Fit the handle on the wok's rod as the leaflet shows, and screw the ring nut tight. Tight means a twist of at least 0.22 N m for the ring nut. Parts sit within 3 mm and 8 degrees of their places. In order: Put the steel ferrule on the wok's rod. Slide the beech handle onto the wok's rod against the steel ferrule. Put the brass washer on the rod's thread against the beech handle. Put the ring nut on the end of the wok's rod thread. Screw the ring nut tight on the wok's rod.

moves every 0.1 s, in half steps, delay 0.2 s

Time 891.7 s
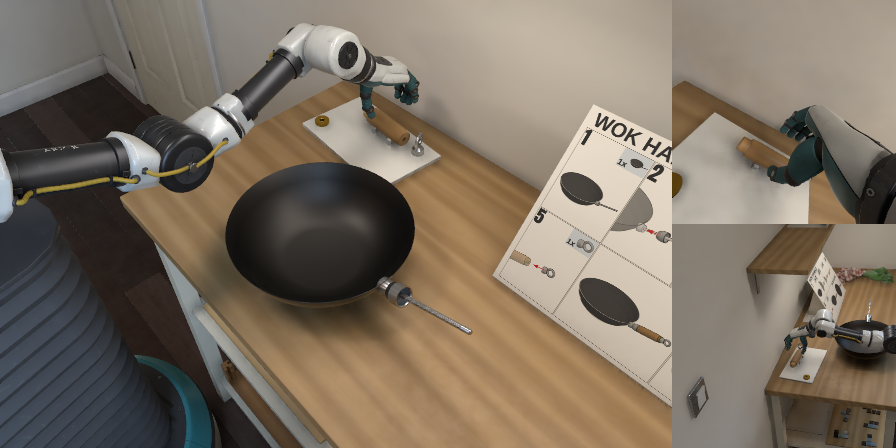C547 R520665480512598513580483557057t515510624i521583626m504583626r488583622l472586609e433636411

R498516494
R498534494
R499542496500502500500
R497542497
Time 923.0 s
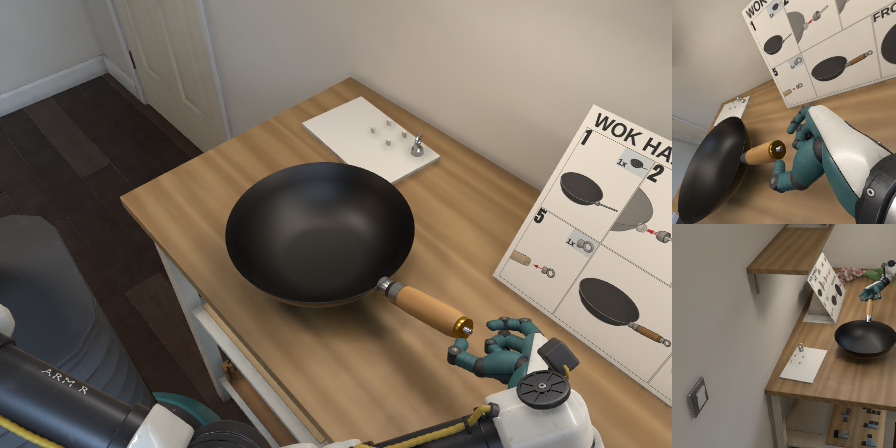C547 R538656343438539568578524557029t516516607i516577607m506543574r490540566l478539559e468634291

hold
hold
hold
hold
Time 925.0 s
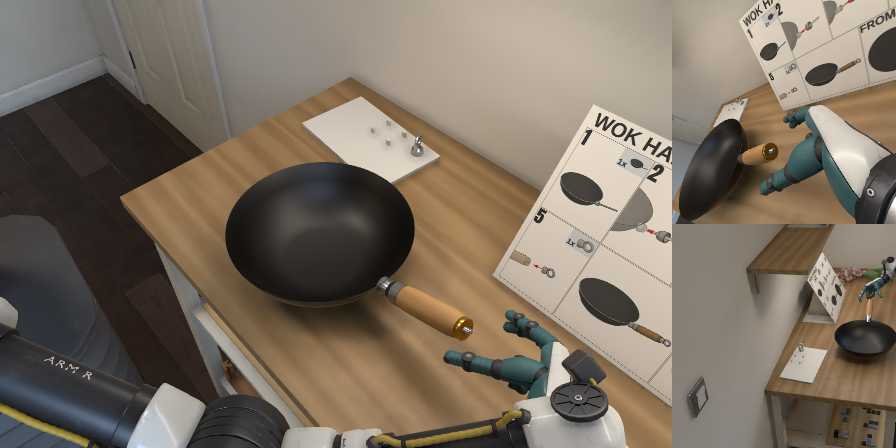C547 R541654338438539568578524557096t516488623i524605624m506605626r490540566l478539560e471630294

R494466500t499511501i500488501m500488500
R494440500t499515501i500487501
R494426502t500513500i500489500m500489500
R494430500t500512500i500489500m500489500
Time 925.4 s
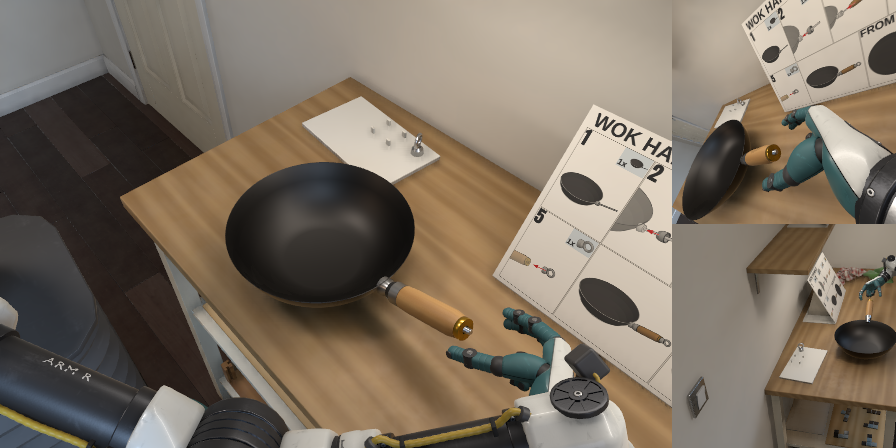C547 R541650338438539568578524557086t515496624i524596626m506598626r490540566l478539560e471630293

R496448499t500513500i500490500m500488500
R496472501t500512500i500489500m500488500
R496486501t500505500i500496500m500490500
Rt500503500i500495500m500494500
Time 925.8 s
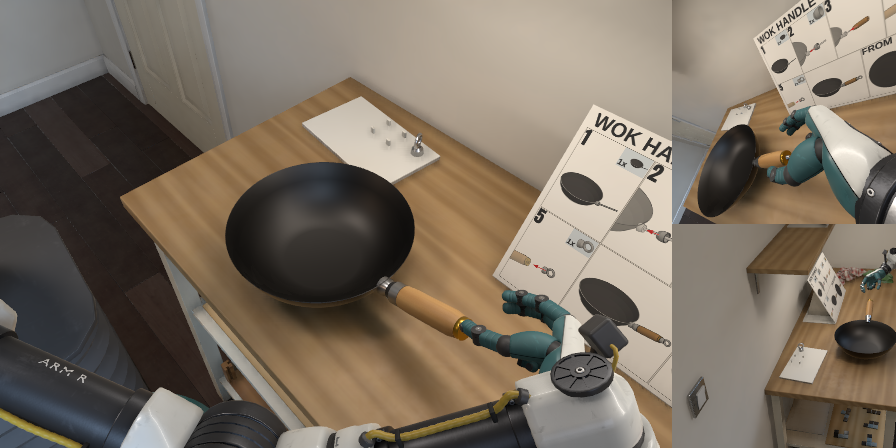C547 R541639338438539568578524557057t515512624i524583626m506584626r490540566l478539560e472627291

Rt500498500i500499500m500499500
Rt500507499i500494499m500497499r500500499l501500499
Rt500503499i500497499r500499500l501500500 B500500503
Rt501513498i499493499m500492498r500500498l501500498 B500500512
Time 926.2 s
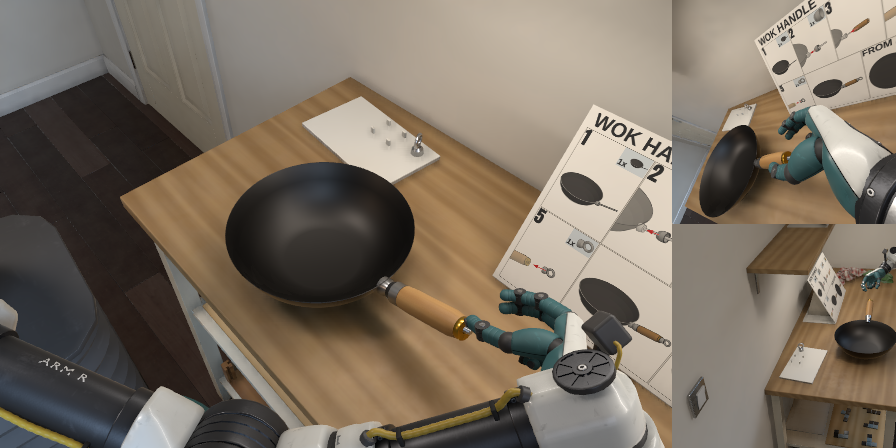C547 R541639338438539568578524557047t515515624i524577626m506577626r490540566l478539560e472626292

Rt500499500i500501500m500501500r500500501l500500501 B500500526
Rt500497501m500502501 B500500541
Rr500500501l500500501 B499500553
B499500563
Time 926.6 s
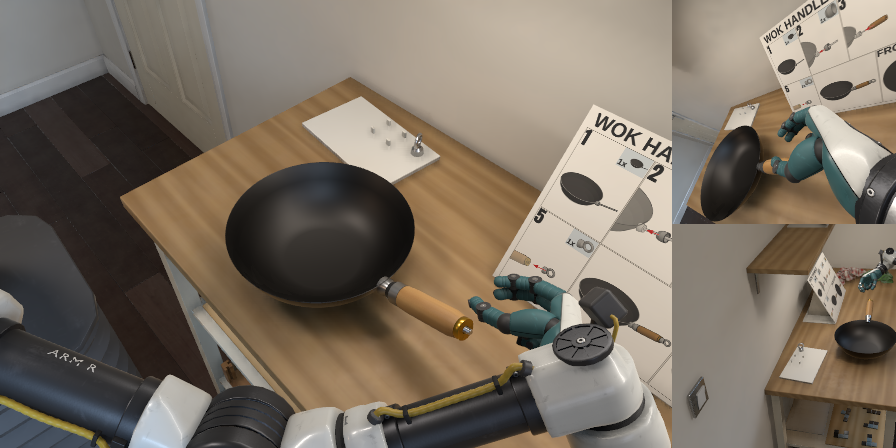C547 R542639346435539565575524561035t515523623i523573625m506573624r490540565l479539559e474626295

B500500572
B500499577
B499499579
B499500579
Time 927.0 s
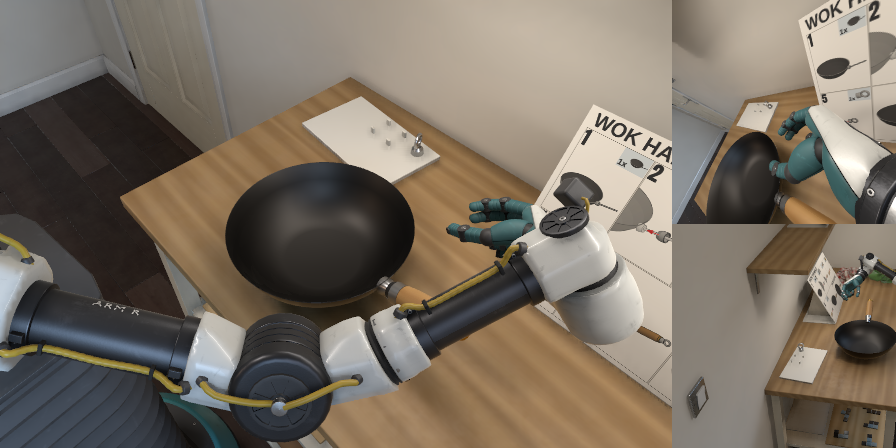C547 R539639379424539552563524574042t515518624i524575625m506575626r490540566l479539560e482626315

B500500575
B500500570
B499500562
B499500551
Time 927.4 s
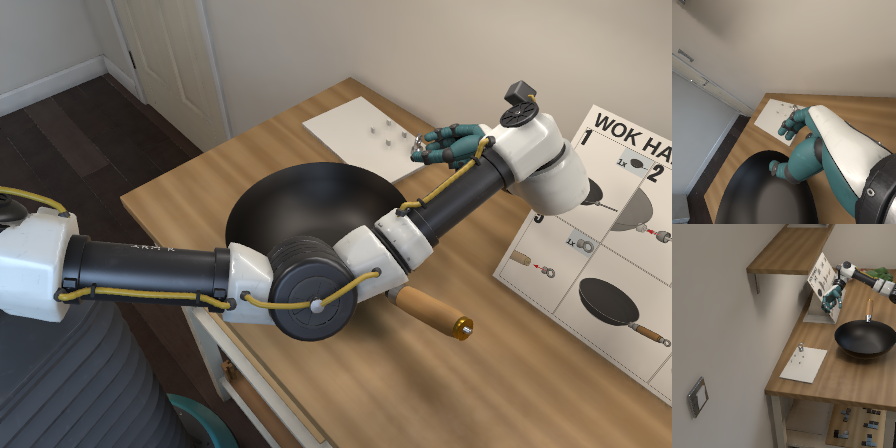C547 R529639416414539534545524586042t515518624i524575625m506575626r490540566l479539560e487626341

B500500538
B500500524
hold
hold
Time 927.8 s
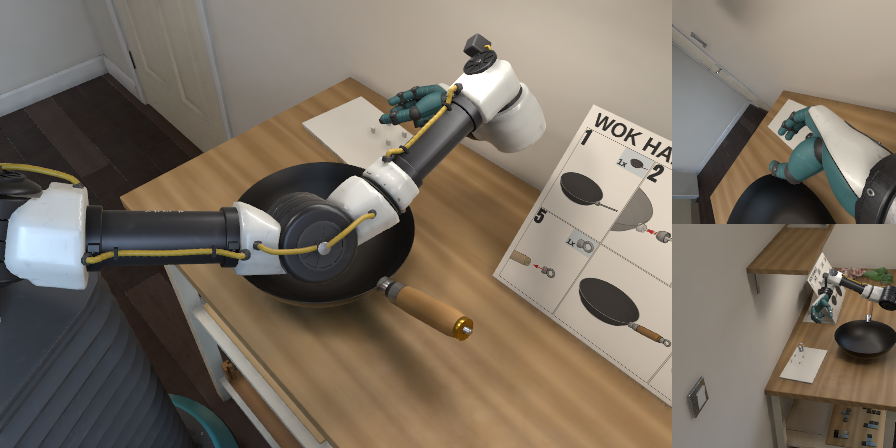C547 R519639436411539523534524591042t515518624i524575625m506575626r490540566l479539560e487626359

hold
hold
hold
R496498499499502498500
